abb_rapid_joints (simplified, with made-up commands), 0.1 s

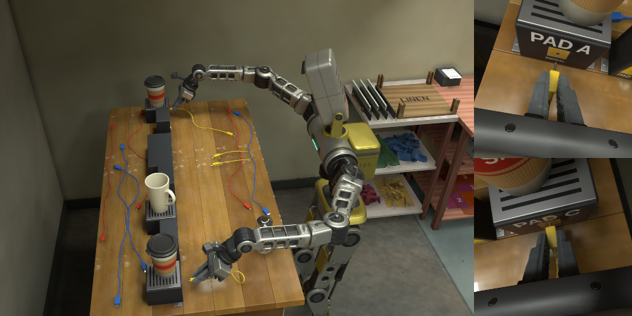R joints 110 52 -112 51 -75 59 -3, 638 -483 1143, 57 0 -82, -1 -100 0, 11. L joints 108 65 -106 64 -82 49 -2, 618 514 1143, 71 0 -70, 0 -100 0, 11. Torso joints 475. Base. Camera 642 1544 2411, -11 -78 -61, -99 14 0
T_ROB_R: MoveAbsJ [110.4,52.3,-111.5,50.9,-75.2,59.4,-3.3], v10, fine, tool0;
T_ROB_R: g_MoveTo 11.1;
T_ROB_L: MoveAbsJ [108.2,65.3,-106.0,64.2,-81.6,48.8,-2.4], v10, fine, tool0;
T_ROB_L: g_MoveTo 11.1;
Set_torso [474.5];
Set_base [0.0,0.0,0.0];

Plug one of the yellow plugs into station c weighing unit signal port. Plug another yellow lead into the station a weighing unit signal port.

T_ROB_R: MoveAbsJ [108.6,50.2,-110.6,47.1,-74.1,57.7,-5.1], v200, fine, tool0;
T_ROB_R: g_MoveTo 0.2;
T_ROB_L: MoveAbsJ [107.0,62.4,-105.5,60.3,-80.5,48.7,-3.9], v200, fine, tool0;
T_ROB_L: g_MoveTo 0.3;
